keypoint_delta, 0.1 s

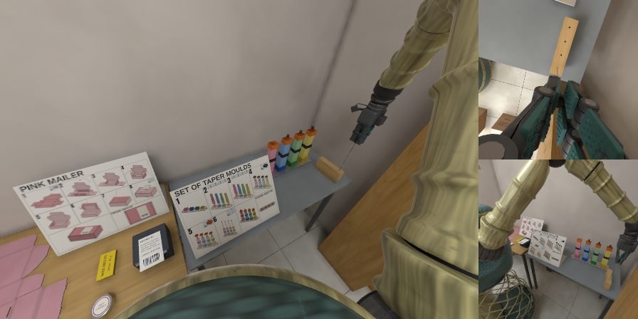R 556 428 621, 0 100 0, 89 0 46, 9. Base. Camera 721, 0 67 74, 100 0 0

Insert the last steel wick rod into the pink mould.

R482468502504499502495499499 B500500500
